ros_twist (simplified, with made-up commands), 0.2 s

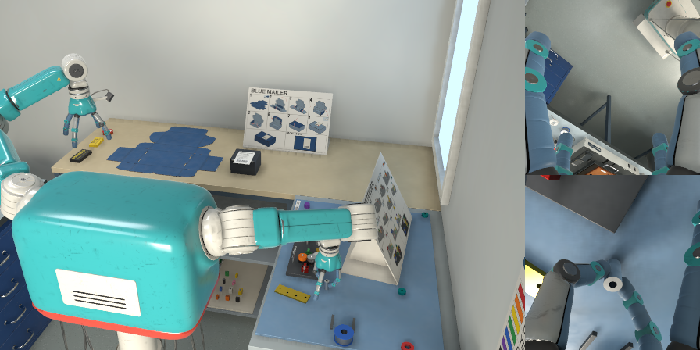R 414 -462 34, -1 0 -100, -28 -96 0, 10, tips 0 -12 123, 87 0 116, 0 12 122, -89 0 114. L 416 308 486, 0 0 -100, 0 -100 0, 126, tips 0 73 123, 73 0 123, 0 -73 123, -73 0 123. Base. Camera -902 -548 1175, 85 19 -49, 22 -98 0

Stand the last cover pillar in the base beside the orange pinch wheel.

right_twist: {linear: {x: 0.005, y: 0.001, z: 0.036}, angular: {x: 0.00, y: 0.00, z: -0.04}}
right_gripper: {position: 0.000}
right_thumb: {thumb_x: 0.000, thumb_y: 0.000, thumb_z: 0.000}
right_index: {index_x: -0.007, index_y: 0.000, index_z: 0.008}
right_middle: {middle_x: 0.000, middle_y: 0.000, middle_z: 0.000}
right_ring: {ring_x: 0.019, ring_y: 0.000, ring_z: 0.012}
left_twist: {linear: {x: 0.000, y: 0.000, z: 0.000}, angular: {x: 0.00, y: 0.00, z: 0.00}}
left_gripper: {position: 0.126}
left_thumb: {thumb_x: 0.000, thumb_y: 0.000, thumb_z: 0.000}
left_index: {index_x: 0.000, index_y: 0.000, index_z: 0.000}
left_middle: {middle_x: 0.000, middle_y: 0.000, middle_z: 0.000}
left_ring: {ring_x: 0.000, ring_y: 0.000, ring_z: 0.000}
cmd_vel: {linear: {x: 0.000, y: 0.000}, angular: {z: 0.00}}
